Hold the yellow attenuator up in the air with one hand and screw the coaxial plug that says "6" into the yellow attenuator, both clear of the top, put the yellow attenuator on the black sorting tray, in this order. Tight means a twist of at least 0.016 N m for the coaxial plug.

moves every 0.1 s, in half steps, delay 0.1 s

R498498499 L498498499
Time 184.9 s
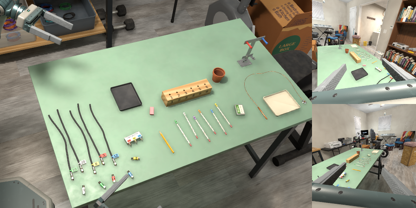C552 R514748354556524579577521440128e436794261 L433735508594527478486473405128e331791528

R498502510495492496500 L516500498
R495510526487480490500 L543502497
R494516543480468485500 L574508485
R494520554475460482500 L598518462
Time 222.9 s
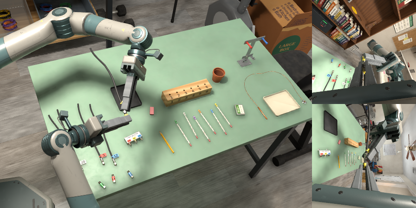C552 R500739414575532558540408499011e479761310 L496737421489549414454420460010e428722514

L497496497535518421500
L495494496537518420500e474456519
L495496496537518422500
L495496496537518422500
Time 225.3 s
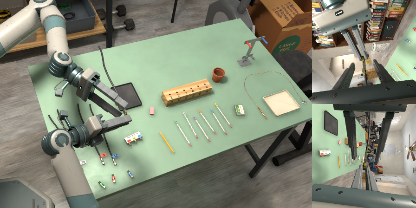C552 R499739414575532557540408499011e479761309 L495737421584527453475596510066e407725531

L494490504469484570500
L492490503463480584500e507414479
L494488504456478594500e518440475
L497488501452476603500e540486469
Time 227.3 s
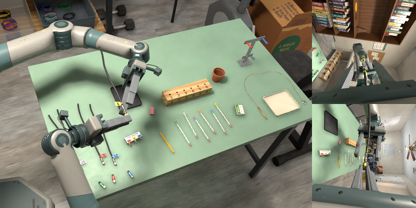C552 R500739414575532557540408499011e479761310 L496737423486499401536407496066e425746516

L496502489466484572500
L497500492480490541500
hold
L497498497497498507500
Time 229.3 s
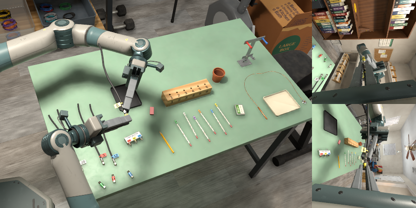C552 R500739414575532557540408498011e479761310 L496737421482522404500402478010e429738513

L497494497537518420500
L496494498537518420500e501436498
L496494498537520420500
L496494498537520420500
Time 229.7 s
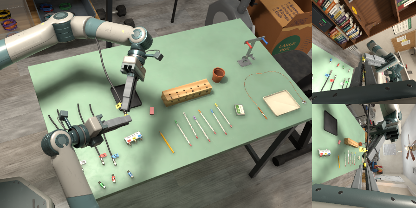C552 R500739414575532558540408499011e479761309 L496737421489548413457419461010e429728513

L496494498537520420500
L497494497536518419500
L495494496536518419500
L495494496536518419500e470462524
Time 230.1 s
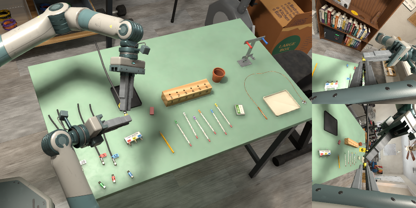C552 R500739414575532558540408499011e479761309 L496737421506566425424454453010e425720516

L495494498535520421500
L495494498537520422500
L495496498537520422500
L495496496537520420500
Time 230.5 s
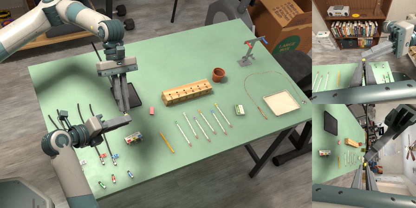C552 R499739414575532558540408499011e479761309 L496736421529573438410500457010e420715520

L495496498536520419500
L495496498536520419500
L495496498535520421500
L495498498537520422500e472510523
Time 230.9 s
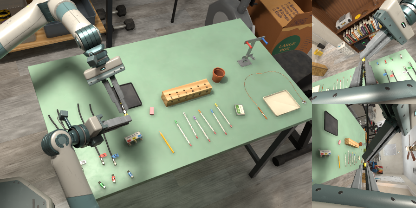C552 R499739414575532558540408499011e479761309 L495737421555566448416547471010e414715524

L495498496537520422500
L495500496537520420500
L493498495537520420500
L495498498537520420500
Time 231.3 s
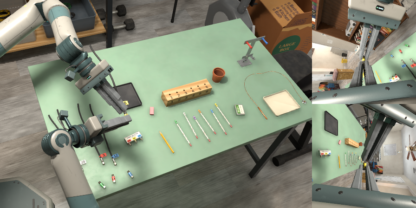C552 R499739414575533558540409499011e479761309 L495737421573551453438578489010e411717527

L495498498536520424500e481570518
L495498498528516436500
L495498496524512451540
L495498496513506471540
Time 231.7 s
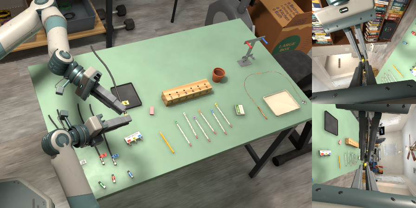C552 R500739414575533557540408499011e479761310 L495737421584526453476597510030e408730531

L497500497508502486536
L499500497502500495500
hold
hold
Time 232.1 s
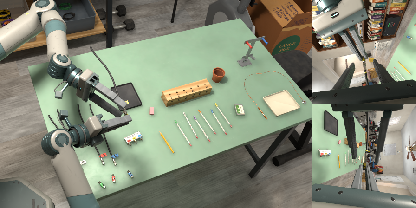C552 R499739414575532557540408499011e479761310 L495737420585522453482597514066e408732531

hold
hold
L470478504
L443456510
L422424518
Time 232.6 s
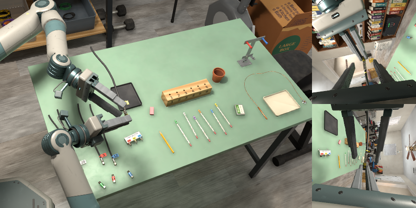C552 R500739414575532557540408499011e479761310 L492735421585522453482597514066e406731532

R497500503 L417402520e441422529
R497516527497500512500 L425386522
R498536558495498526500 L434376521
R498552584492496538500 L443376521
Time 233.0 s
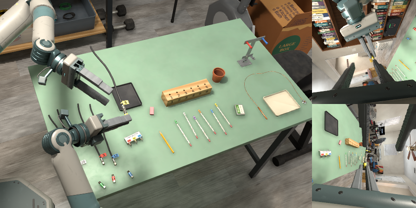C552 R499741417573536557544410500011e479761313 L480719424586522453482597514066e397718536

R498562598490496543500 L451378522
R497566601488494547500 L459388519e449434506
R495568601490494548500 L466402513
R493568600490494548500 L477432507
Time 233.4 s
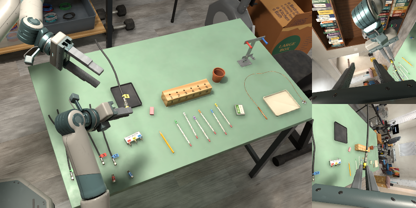C552 R500752433561557556565424507011e480761329 L473701428585522453482597514066e389707537

R494570598490494548500 L487462501
R492572597490494548500
R492572597490496548500
R491572594490496548500e477508597
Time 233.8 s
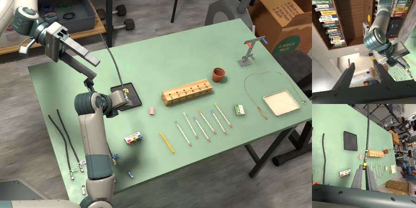C552 R499762447544572554580441513011e479761340 L472697429585522453482597514066e387704537

R492574593491496546500
R491576590491494546500
R492580588491494546500
R491582586491494546500
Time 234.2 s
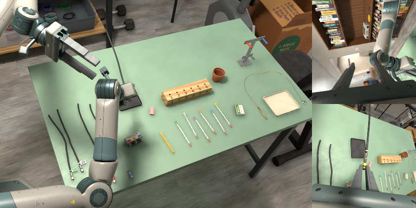C552 R498776464519585549593468519011e474761358 L472697429585522453482597514066e387704537

R490584581491496546500
R491586579490496543500
R491590575491496540500
R494594567494498528500
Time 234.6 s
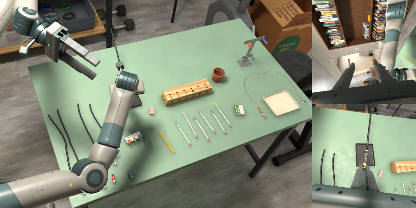C552 R497789477496590543597494523011e468758374 L472697429585522453482597514066e387704537

R498596558
R500592544
R502582529
R501570518
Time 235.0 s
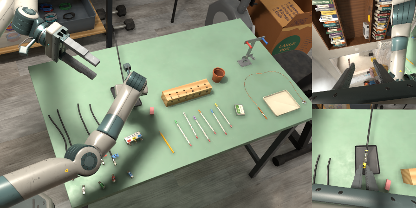C552 R496804485489590542597501523011e462758384 L472697429585522453482597514066e387704537

R500556509
R498540504
R498526499
hold
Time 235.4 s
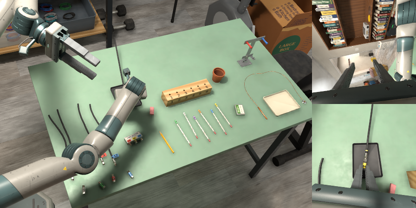C552 R496812487490590542597501523011e460761385 L472697429585522453482597514066e387704537

hold
R500498496
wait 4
R498496495e496502509
hold
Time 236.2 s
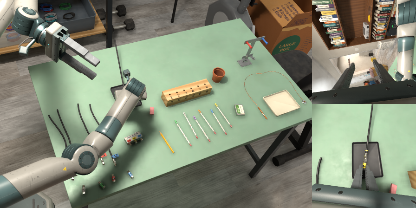C552 R497813487490590542597500523011e460761385 L472697429585522453482597514066e387704537

R498496495
hold
L498498495
hold
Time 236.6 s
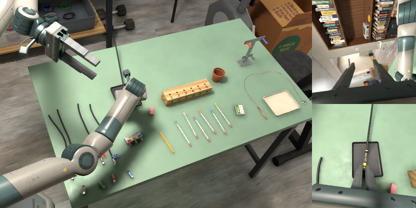C552 R497813486490590542597500523011e460762385 L472697429585522453482597514066e387704537

hold
R497498497500500500521
hold
hold
hold
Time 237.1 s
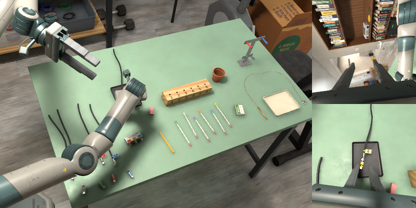C552 R497813486490590542597500523032e460762385 L472697429585522453482597514066e388704537

R497492497 L499498497
R498474495
R499450493
R500422489
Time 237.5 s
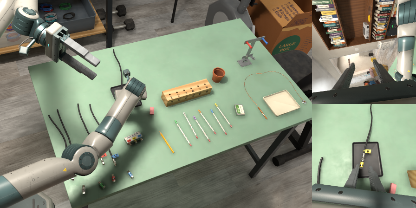C552 R497810486490590542597500523032e460761385 L472697429585522453482597514066e388704537

R501402483
R502392481
R502394477
R502402475
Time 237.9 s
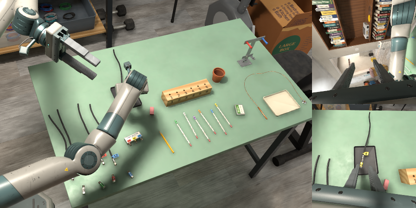C552 R497795484490590542597500522032e464754383 L472697429585522453482597514066e388704537

R502414477
R501440483
R498464490
hold
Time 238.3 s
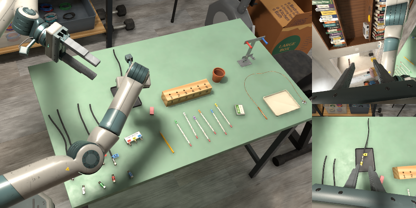C552 R498784481490590542597500523032e466749381 L472697429585522453482597514066e388704537

hold
hold
hold
hold
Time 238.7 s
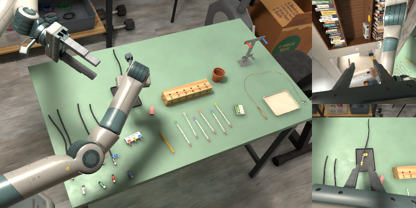C552 R498784481490590542597500523032e466749381 L472697429585522453482597514066e388704537

hold
hold
hold
hold
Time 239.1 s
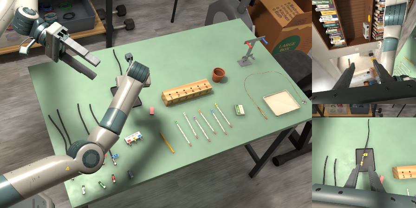C552 R498784481490590542597500523032e466749381 L472697429585522453482597514066e388704537

hold
hold
hold
hold
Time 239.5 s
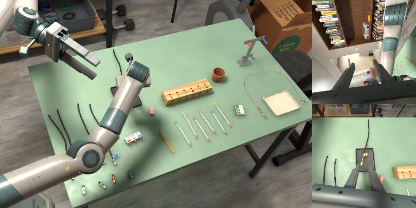C552 R498784481490590542597500523032e466749381 L472697429585522453482597514066e388704537

done
